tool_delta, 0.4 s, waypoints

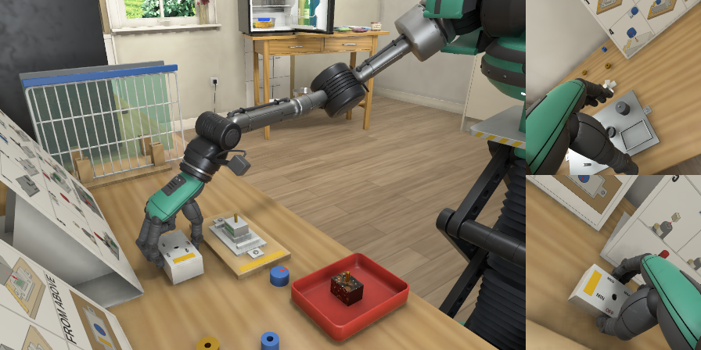R -156 393 560, 1 100 0, -83 1 -55, 49, tips 16 16 124, 24 81 125, 7 80 125, -10 40 63, -21 39 58. L 318 211 231, 0 100 0, 83 0 56, 96, tips 15 12 123, 21 -106 124, 4 -106 125, -13 -107 122, -28 -104 102. Base. Camera 420, -1 41 91, 100 2 0

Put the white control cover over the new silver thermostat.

R500471457500500500485t500517497i499492500m500489498r500500496l501500497 L500500500
